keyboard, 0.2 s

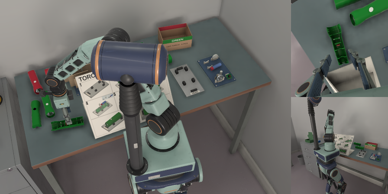R -414 1266 888, -1 100 0, -22 0 98, 59. Base. Camera 1355, -2 79 62, 100 3 0

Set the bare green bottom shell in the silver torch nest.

> f21 w2
